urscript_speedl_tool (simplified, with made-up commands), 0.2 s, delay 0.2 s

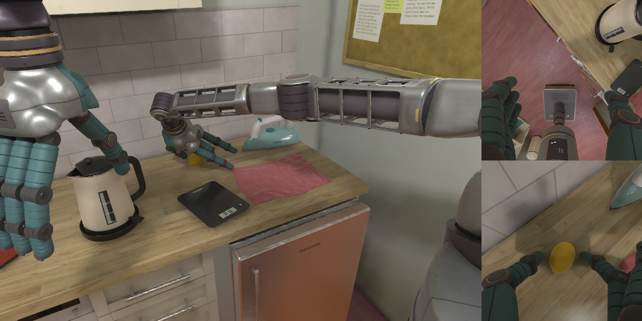R -210 597 1139, 14 82 56, 97 1 -26, 85, tips 0 -58 232, 37 164 207, 0 55 234, -37 164 207. L -304 312 454, 0 100 0, 30 0 95, 202, tips 0 120 232, 37 -117 234, 0 -117 234, -37 -117 234. Camera 640, -1 48 88, 100 3 0

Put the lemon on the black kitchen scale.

right: speedl(in_tool([0.000, 0.001, -0.005, 0.00, 0.00, 0.00]), a=5)
right: rq_move(147)
right: set_thumb([0.000, 0.000, 0.000])
right: set_index([0.000, 0.000, 0.000])
right: set_middle([0.000, 0.000, 0.000])
right: set_ring([0.000, 0.000, 0.000])
left: speedl(in_tool([0.000, 0.000, 0.000, 0.00, 0.00, 0.00]), a=5)
left: rq_move(0)
left: set_thumb([0.000, 0.000, 0.000])
left: set_index([0.000, 0.000, 0.000])
left: set_middle([0.000, 0.000, 0.000])
left: set_ring([0.000, 0.000, 0.000])
